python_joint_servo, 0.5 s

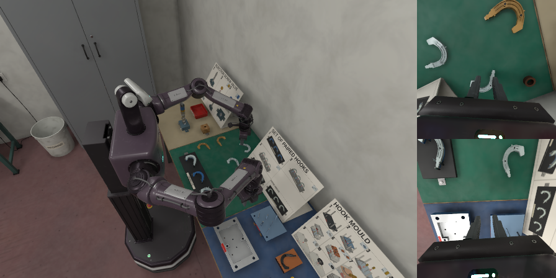R joints 112 38 -121 93 -72 16 -145, 525 -221 123, 0 0 -100, 95 30 0, 26. L joints 99 22 -126 58 -64 24 112, 620 232 52, 0 -1 -100, 30 95 -1, 26. Torso joints 703. Base. Camera 248 -741 1207, 10 66 -74, 99 -16 0
right.servo_j([1.952, 0.663, -2.118, 1.617, -1.250, 0.279, -2.528])
right.gripper.move(0.026)
left.servo_j([1.722, 0.380, -2.208, 1.016, -1.125, 0.421, 1.955])
left.gripper.move(0.026)
torso.move(0.703)
base.move(0.000, 0.000, 0.000)

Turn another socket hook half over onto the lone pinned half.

right.servo_j([1.959, 0.664, -2.115, 1.619, -1.256, 0.284, -2.528])
left.servo_j([1.666, 0.343, -2.206, 0.877, -1.136, 0.442, 1.882])
torso.move(0.700)
